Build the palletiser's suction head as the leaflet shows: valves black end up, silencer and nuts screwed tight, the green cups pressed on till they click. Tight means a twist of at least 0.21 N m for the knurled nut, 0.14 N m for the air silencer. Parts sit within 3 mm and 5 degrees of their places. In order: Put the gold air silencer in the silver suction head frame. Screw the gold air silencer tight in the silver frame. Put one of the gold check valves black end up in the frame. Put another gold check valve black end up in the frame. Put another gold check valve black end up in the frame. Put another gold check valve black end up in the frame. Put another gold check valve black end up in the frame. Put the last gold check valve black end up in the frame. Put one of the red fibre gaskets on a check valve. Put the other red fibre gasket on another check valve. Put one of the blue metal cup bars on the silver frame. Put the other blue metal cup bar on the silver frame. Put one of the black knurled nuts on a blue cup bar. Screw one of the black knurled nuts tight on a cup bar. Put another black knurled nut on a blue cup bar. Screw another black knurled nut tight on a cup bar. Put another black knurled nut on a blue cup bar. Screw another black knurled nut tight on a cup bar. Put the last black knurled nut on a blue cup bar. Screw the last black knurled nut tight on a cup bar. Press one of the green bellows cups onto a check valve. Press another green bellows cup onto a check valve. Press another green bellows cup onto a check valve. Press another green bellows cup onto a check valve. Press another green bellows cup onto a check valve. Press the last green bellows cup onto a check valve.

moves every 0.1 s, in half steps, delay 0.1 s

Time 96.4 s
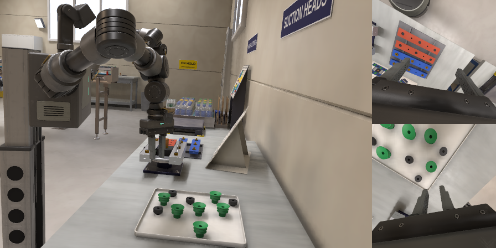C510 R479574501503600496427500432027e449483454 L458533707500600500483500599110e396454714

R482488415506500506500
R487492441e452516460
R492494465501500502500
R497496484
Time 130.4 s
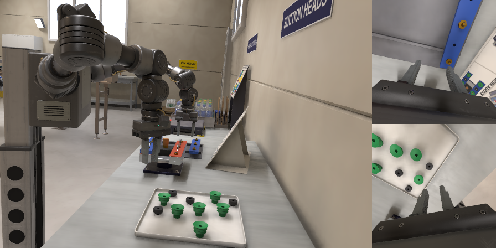C510 R476572487500600500427500432027e437488443 L506589661499600500600501492061e454496684

L559532594
L552528581e515554484
L539522562e515554478
L525516540
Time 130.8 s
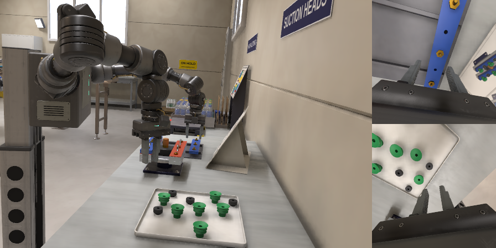C510 R476572487500600500427500432027e437488443 L517595679499600499600501492061e457506681

L516508520
hold
hold
hold
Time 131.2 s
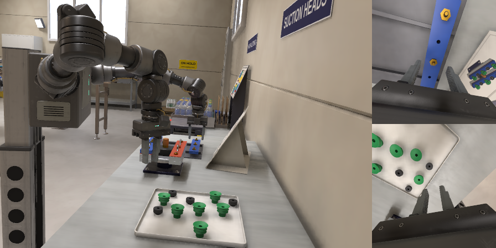C510 R476572487500600500427500432027e437488443 L519596681500600500600500492061e458509679

hold
L499514498
L497526499
L497540499
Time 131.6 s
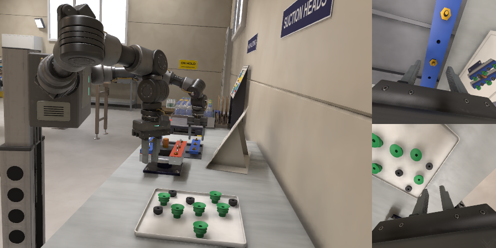C510 R476572487500600500427500432027e437488443 L518599681500600500600500492061e458510679

L500542500e504540494
L500538500
L500526500
L500512500
